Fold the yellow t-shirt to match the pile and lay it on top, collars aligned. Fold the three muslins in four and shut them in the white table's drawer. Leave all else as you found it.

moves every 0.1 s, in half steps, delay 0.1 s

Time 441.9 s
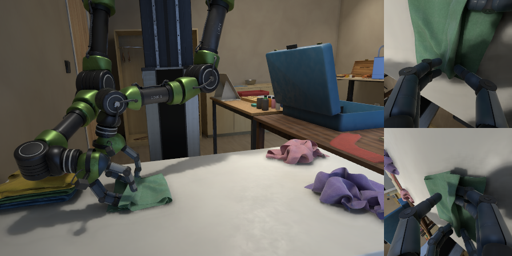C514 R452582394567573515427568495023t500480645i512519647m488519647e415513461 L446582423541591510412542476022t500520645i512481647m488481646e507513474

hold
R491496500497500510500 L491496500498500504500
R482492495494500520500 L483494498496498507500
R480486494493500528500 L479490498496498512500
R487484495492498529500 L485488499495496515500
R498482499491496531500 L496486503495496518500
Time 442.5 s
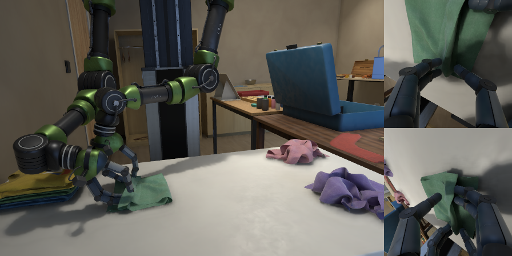C514 R449581393559579513421561494023t500480645i512519647m488519647e416514464 L444581422538592509411538475022t500520645i512481647m488481646e507513474

R510478498489494535500 L507480504494494521500
R521474502488494537500 L517476506493494523500
R530472502490494537500 L522474509493494523500
R538474506490494537500 L529476510493494523500
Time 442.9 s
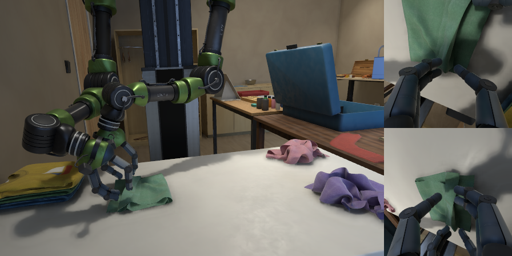C514 R449578393541591510410542488023t500480645i512519647m488519647e418516470 L444578422526596506408526471022t500520645i512481647m488481646e513515478

R545478505488494537500 L535480511493494523500
R554488509489494535500 L547490513494492520500
R564496510491494531500 L557498516495492518500
R574506513494494526500 L569506519496492516500
